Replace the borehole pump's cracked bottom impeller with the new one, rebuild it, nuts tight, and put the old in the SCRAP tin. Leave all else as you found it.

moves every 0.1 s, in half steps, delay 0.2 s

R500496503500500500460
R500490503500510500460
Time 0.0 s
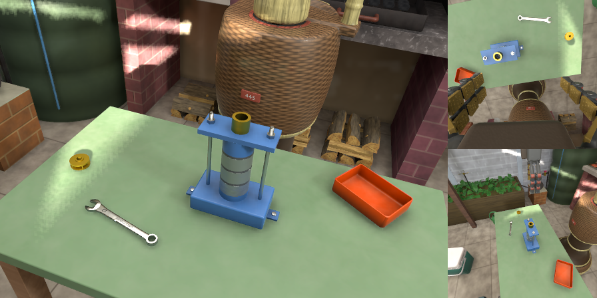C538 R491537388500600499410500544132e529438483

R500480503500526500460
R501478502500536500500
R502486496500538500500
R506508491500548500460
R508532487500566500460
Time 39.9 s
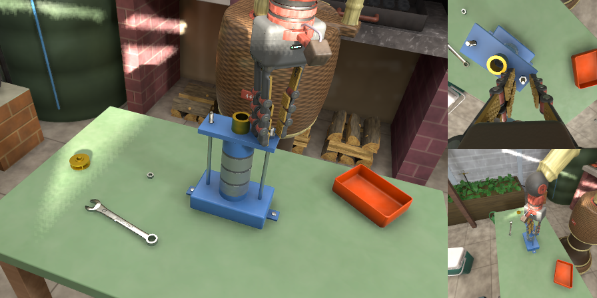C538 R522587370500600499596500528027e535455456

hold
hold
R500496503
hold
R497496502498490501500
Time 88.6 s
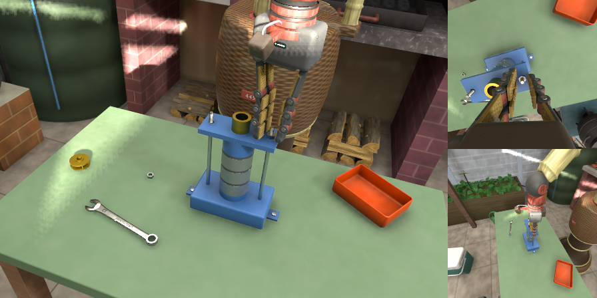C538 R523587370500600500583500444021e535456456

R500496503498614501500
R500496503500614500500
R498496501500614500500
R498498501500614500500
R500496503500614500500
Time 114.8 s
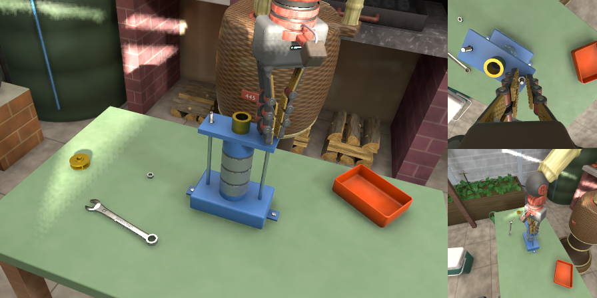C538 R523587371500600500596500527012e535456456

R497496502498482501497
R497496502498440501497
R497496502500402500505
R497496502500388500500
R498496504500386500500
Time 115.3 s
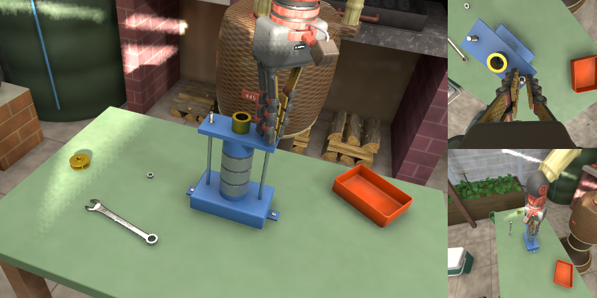C538 R523587370499600499590501544012e535456457

R498496501500384500500
R500496500500382500500
R501496502500384500500
R504496502500386500500
R505494504500386500500
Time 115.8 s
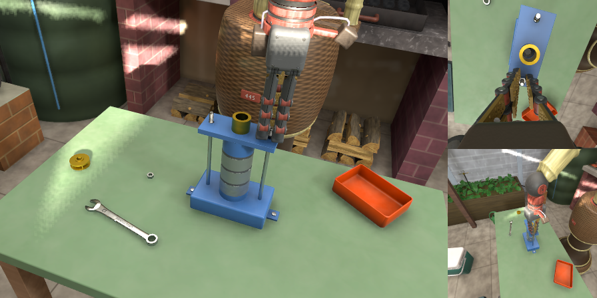C538 R522587370500600500497500600013e535456456

R504494505502384499500
R502494506502384499500
R500494503502386499500
R500494503500386500500
R500496503500386500500
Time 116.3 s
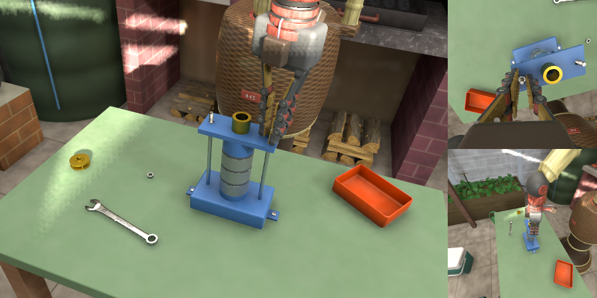C538 R523587371499600500412499547013e535456456

R500496503502386499500
R499494506502384499500
R499494508502384499500
R497494510500386500500
R498494507500386500500
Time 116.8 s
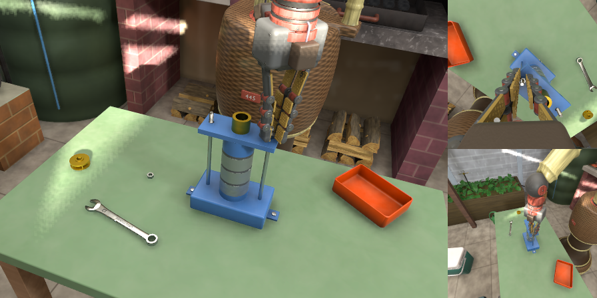C538 R523587370499600499415499447013e535456456

R498494504500386500500
R501494504503386500500
R499494506501386502500
R499496506500386500500
R498496504500386500500
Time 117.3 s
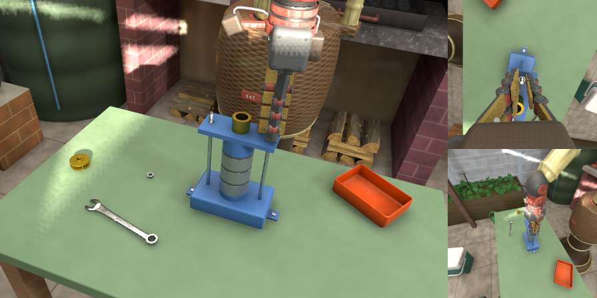C538 R523587370499600500504500400013e535456457

R498496504503386500500
R497496502501402502500
R497494502500446500500
hold
R498494504500498500500
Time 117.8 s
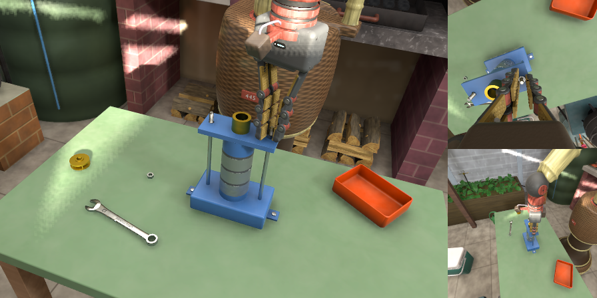C538 R523587370499600500583500445012e535456456

hold
hold
R498494504500500500510
R498494504500500500509
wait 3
R498496504
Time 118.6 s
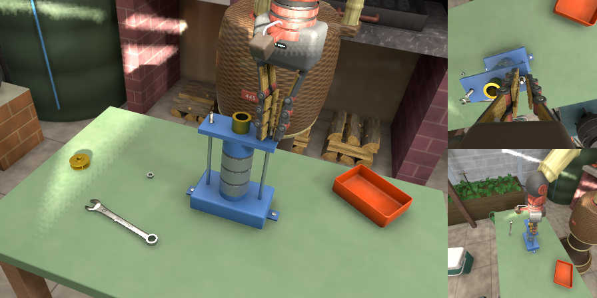C538 R523587370500600499585500447012e535456457

hold
hold
hold
hold
R498476504
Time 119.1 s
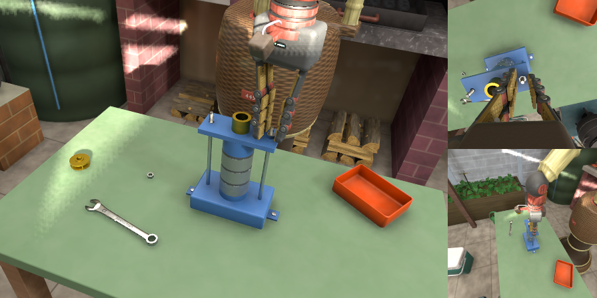C538 R523587370500600499585500447021e535456456

R498454504500502500500
R492440503500508500500
R481444501500518500500
R452456496500528500500
R424476491500538500500
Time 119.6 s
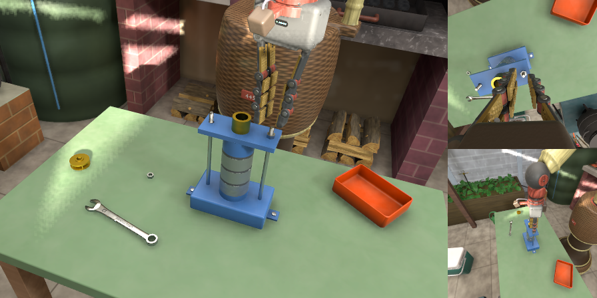C538 R522580371499600500583500445021e535453460

R404498488500544500500
R399512488500548500500
R400524489500548500500
R401532491498548501500
R404540491500548503500
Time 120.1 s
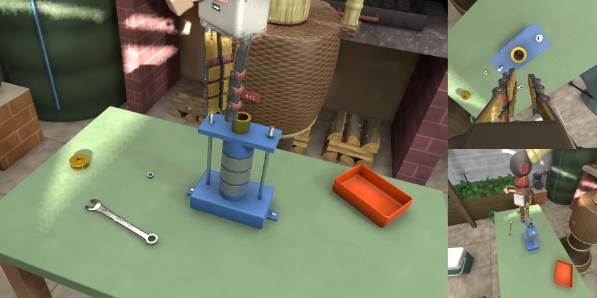C538 R500576367500600500555500417021e527455458

R408546490500548503500
R411554491498548501500
R414558491498548501500
R420564492498548501500
R427570492500548503500
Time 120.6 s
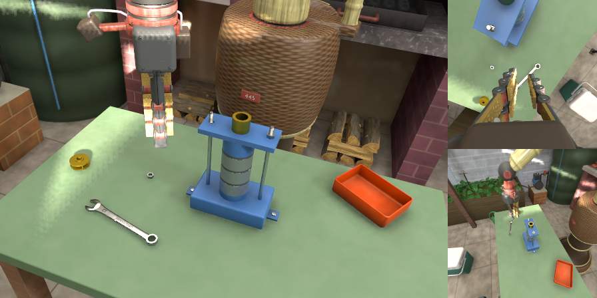C538 R475589364500600500514500401021e513465449

R432578493500548503500
R442584493498548501500
R455588496498546501500
R466586498498544501500
R480572500498536501500
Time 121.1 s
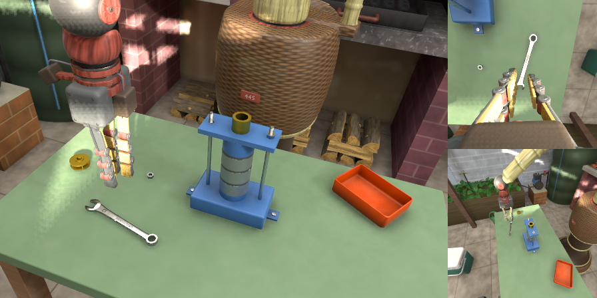C538 R456610361501600500470501405021e500481440

R492554499497526502500
R500530500500514503500
R501514502500506503500
R501502502498502501500
hold
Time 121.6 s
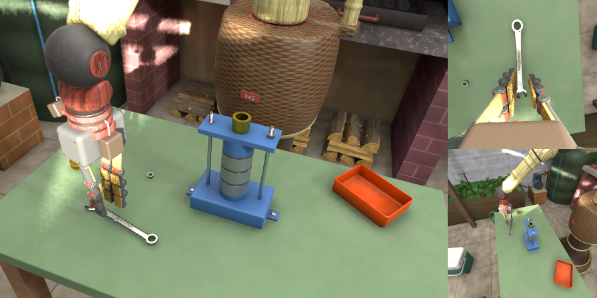C538 R452626361500600500447500415021e495493436

hold
hold
R501498502
hold
hold
R501496502
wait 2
R502498503
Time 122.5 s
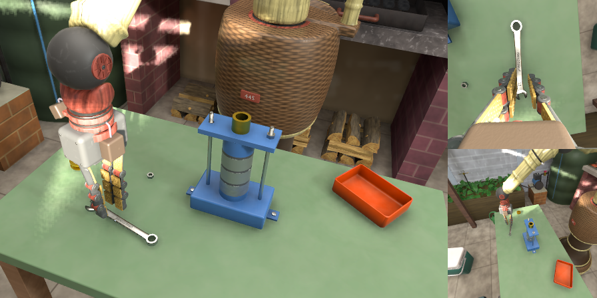C538 R453626361500600500447499415021e495494436

hold
R504504505
R504518509
R506526511
R502526506
R501514502
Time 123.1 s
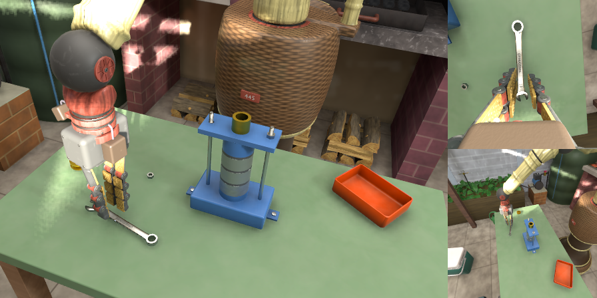C538 R453628361500600500447499415021e496494435

R501504502
hold
hold
hold
hold
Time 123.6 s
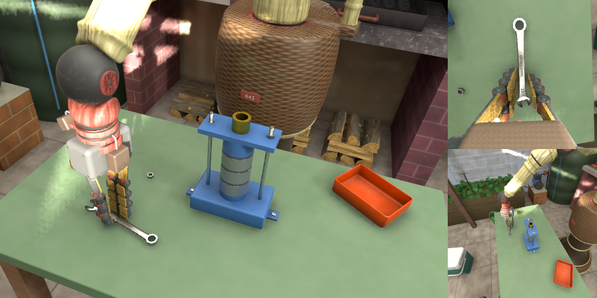C538 R454633362500600500447500415021e495497435

R498496501
hold
hold
R500496503
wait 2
R500500503
R500504503
R500506503
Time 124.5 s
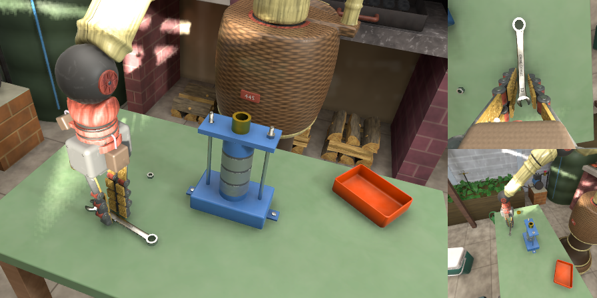C538 R453632362500600500447499415021e495497435

R501506502
R501506502
R500496503
hold
hold
